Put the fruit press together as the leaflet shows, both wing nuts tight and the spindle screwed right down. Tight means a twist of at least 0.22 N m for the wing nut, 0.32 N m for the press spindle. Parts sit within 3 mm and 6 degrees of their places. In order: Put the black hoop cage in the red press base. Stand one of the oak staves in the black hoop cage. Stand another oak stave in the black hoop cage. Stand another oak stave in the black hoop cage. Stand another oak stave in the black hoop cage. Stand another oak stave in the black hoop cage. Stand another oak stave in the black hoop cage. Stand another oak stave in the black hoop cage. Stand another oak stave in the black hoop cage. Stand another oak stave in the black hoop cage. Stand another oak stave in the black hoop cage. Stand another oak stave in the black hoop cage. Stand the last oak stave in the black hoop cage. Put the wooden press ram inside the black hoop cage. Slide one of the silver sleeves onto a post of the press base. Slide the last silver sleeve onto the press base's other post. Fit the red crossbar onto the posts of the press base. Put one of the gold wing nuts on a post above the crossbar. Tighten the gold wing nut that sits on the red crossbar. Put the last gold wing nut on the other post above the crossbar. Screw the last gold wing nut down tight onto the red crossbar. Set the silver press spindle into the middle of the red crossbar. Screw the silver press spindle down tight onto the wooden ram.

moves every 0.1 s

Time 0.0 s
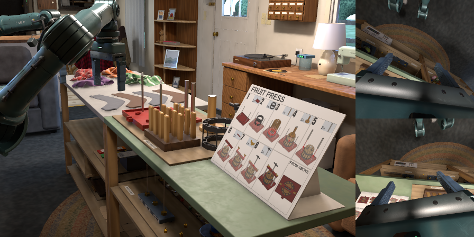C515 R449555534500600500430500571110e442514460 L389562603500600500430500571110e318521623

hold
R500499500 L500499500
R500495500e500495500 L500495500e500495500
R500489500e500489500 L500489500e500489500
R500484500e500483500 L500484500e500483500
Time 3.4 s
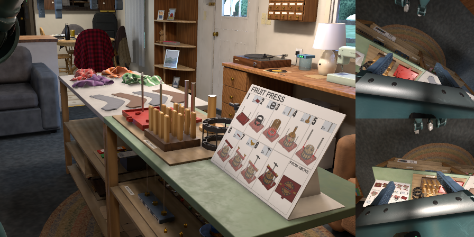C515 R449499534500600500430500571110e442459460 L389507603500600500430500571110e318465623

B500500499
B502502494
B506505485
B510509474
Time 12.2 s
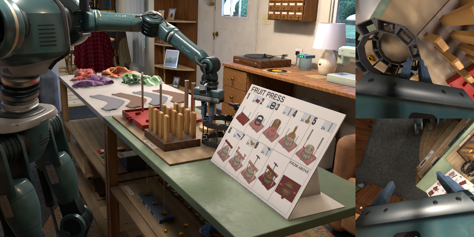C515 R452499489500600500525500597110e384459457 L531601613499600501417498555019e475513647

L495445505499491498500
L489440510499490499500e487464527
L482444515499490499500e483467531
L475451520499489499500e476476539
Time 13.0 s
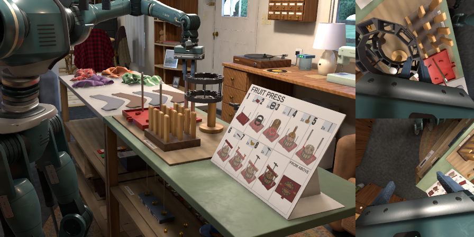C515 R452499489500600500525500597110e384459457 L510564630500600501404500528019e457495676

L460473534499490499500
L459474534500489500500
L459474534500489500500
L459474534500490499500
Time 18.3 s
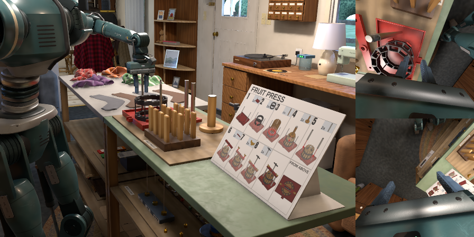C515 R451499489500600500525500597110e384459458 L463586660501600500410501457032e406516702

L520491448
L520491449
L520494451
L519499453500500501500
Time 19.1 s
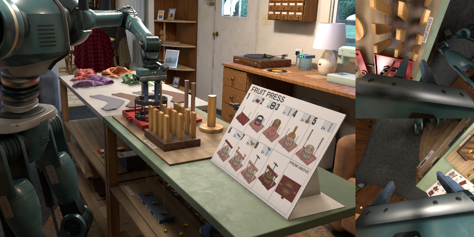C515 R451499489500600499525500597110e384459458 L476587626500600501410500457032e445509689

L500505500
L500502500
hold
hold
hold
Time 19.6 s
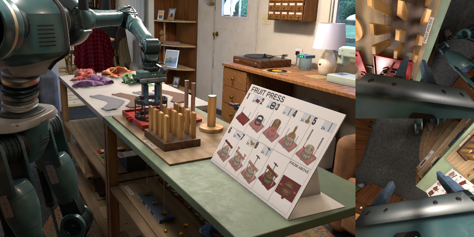C515 R451499489500600500525500597110e384459458 L476588626500600501410501457032e445509689

L499505499
L498511498499501500500
L499515499
L500514500
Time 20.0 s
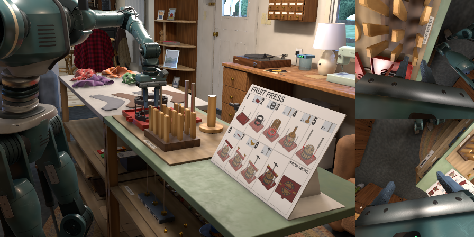C515 R451499489500600500525500597110e384459458 L476593625500600500409500458032e446510688

L500510500
L500506500
L500503500
hold
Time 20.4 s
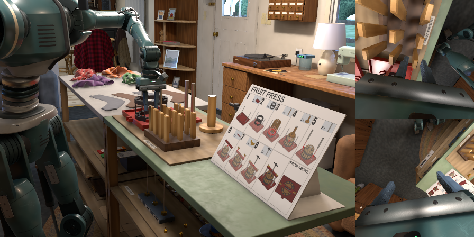C515 R451499489500600500525500597110e384459458 L476595625500600500409500458032e447511687

hold
L500500500500500500468
hold
hold
hold
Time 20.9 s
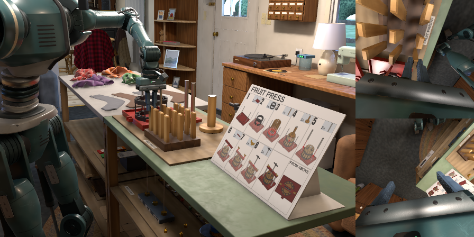C515 R451499489500600500525500597110e384459458 L476595625500600500409500458012e447511687

hold
hold
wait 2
L500490500
L500478501500498500500
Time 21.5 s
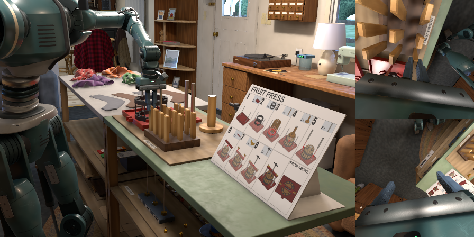C515 R451499489500600500525500597110e384459458 L476594625500600500409500458011e446510688

L500462504500491500500
L499452509501482500500
L496454523501475500500
L494462538500471500500
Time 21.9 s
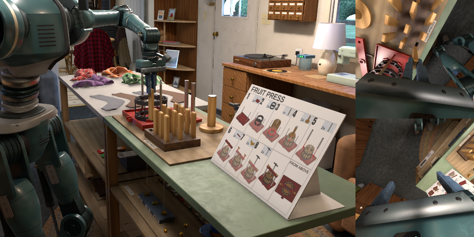C515 R451499489500600500525500597110e384459458 L475576630501600500421501438011e438508693

L492472549500469500500
L491480553500469500500
L491484555501469501500
L492484556501469501500e455518507
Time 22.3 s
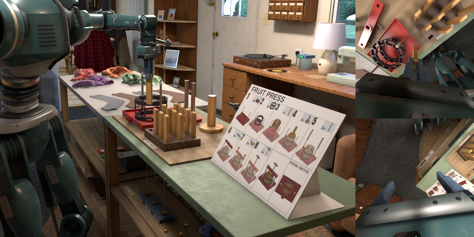C515 R451499489500600500525500597110e384459458 L472567651501600500455500411011e416513701

L492484556501469500500e460520503
L491484556500469500500e465519500
L491484556500469500500e470512499
L491485556501469501500e476501499
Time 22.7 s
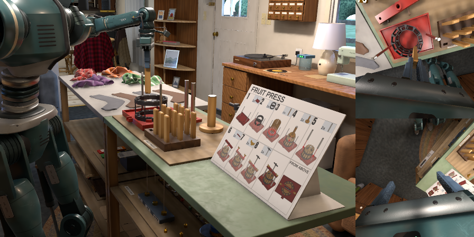C515 R451499489500600500525500597110e384459458 L469560674501600499498499400011e400521702

L491489553501470501500e477490500
L492495548501472500500e479485500
L495509533501478500500e486489500
L498519517501484500500e493497499
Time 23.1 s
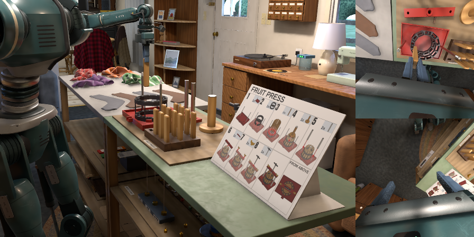C515 R451499489500600500525500597110e384459458 L466558693500600500536500407011e392516702

L500519506e497501499
L501511502500497499500e497498500
L500506500e499499500
hold
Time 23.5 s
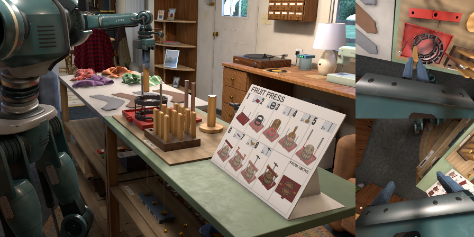C515 R451500489500600500525500597110e384459458 L465564694501600500544500410011e391517702

hold
hold
hold
L499505500
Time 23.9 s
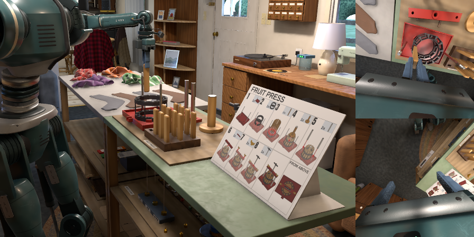C515 R451499489500600500525500597110e384459458 L466564694501600500544500410011e391517702

L498511501
L498516501500501501500
L500519500
L500526500
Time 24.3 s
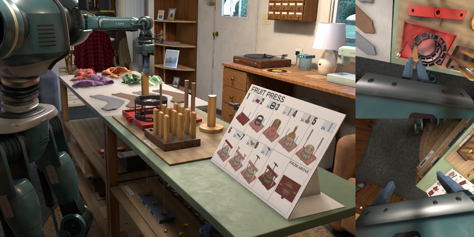C515 R451499489500600500525500597110e384459458 L465572694500600500543500410011e391516702

L500531500e500502500
L500533500e501504500
L500532500
L500528500
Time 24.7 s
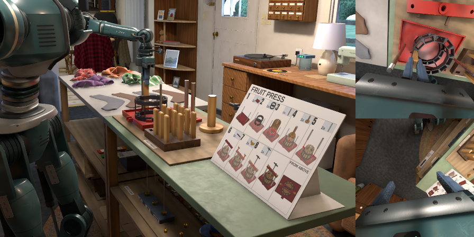C515 R451499489500600500525500597110e384459458 L465585694500600500543500410011e392517702

L500522500
L500514500
L500509500
hold
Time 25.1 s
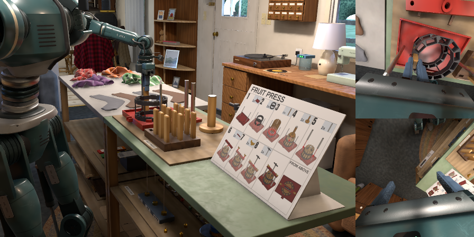C515 R451499489500600500525500597110e384459458 L465591694500600500543500410011e393516702

hold
L500501501499500500500
hold
L500501500
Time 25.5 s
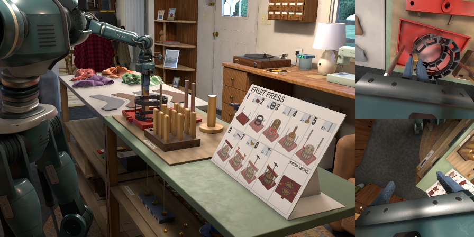C515 R451499489500600500525500597110e384459458 L465591695500600500543500410011e393516702

L500501500500500500513
hold
hold
hold
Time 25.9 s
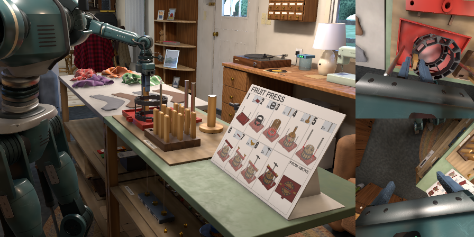C515 R451499489500600500525500597110e384459458 L465591695500600500543500410024e393516702

L500498500
L500491500
L500481499500501500506
L501466496500510500500e496503499
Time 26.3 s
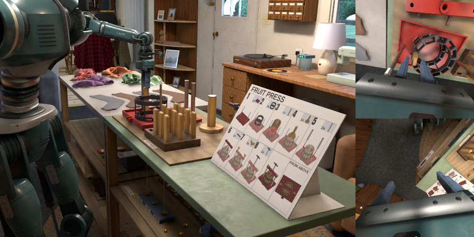C515 R451499489500600500525500597110e384459458 L465587695500600500542500409029e392516702

L504456490500519500500
L508457478500524500500
L513465466500527500500
L517479456500528501500
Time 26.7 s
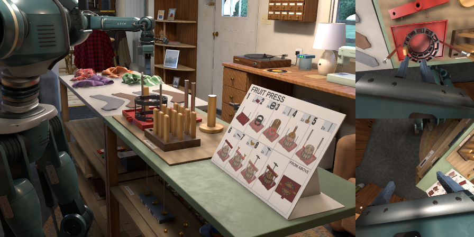C515 R451499489500600500525500597110e384459458 L469569684501600500506500400030e395515702

L519490450500528501500
L519497448500527500500
L519499448500527500500
L519499448500527500500
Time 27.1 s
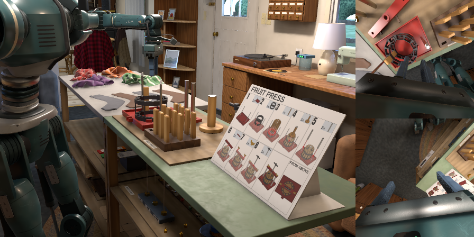C515 R451499489500600499525500597110e384459458 L477567662500600501467501406030e411512702

L519500448499527500500
L519504449499527500500
L519510450500527500500
Re500500500 L517522456500527500500e544495482
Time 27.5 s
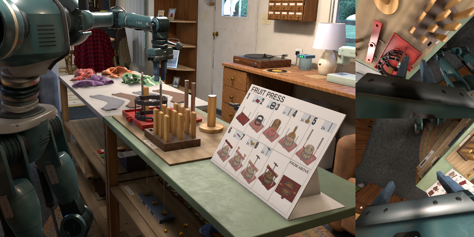C515 R451499489500600499525501597110e384459458 L485570641500600501433501426030e432510696

L514533463499527500500
L509542475499526499500
L505548486500524499500
L502542494500516499500
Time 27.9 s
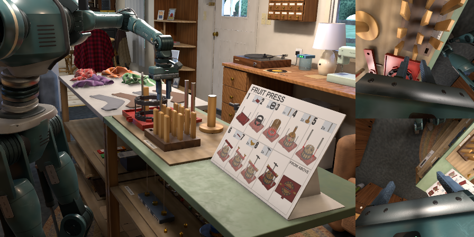C515 R451499489500600499525500597110e384459458 L488588631500600501411501455030e445512689

L500531499499507500500
L500518501499502500500
L500510501500500500470
L500504500
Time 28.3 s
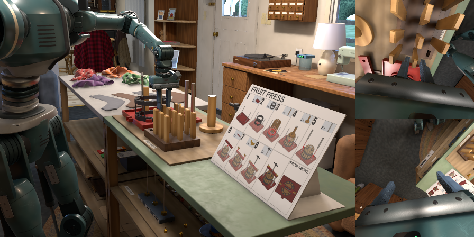C515 R451499489500600500525500597110e384459458 L488595631500600501409500458022e447514688

hold
hold
hold
hold
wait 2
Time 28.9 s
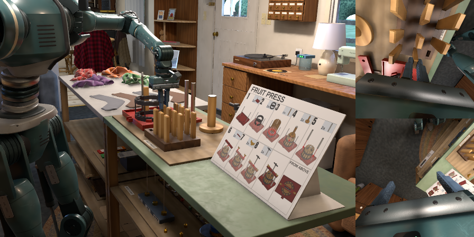C515 R451499489500600500525500597110e384459458 L488595631500600501410500457011e447514687

L500491500
L500480500500499500500
L500467502500491500500
L498459505500481500500
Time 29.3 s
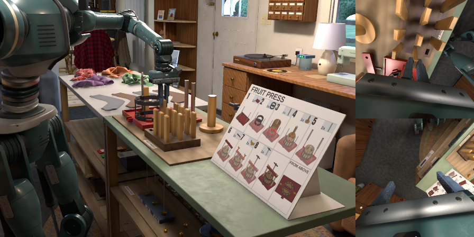C515 R451499489500600500525500597110e384459458 L488587632500600501412500453011e445512689

L493457514500472500500
L488462523500467500500
L484471532500465500500
L482479537500464501500
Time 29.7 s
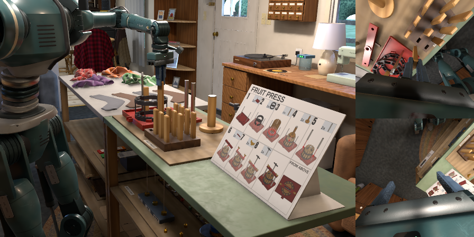C515 R451499489500600500525500597110e384459458 L484572640501600500441501419011e433510696

L480484540500464501500
L480485541500464500500
L480485542501465500500e455508508
L480485541501465500500e459509506
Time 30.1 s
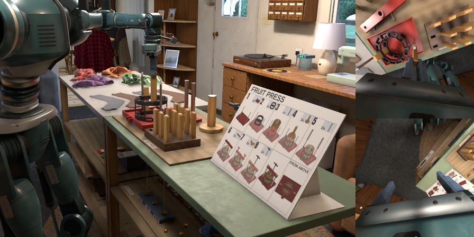C515 R451499489500600500525500597110e384459458 L475565658501600500490500400011e414512701

L480486541500464500500e460510503
L479486541500464501500e463510501
L479485542500464501500
L480486541501465500500
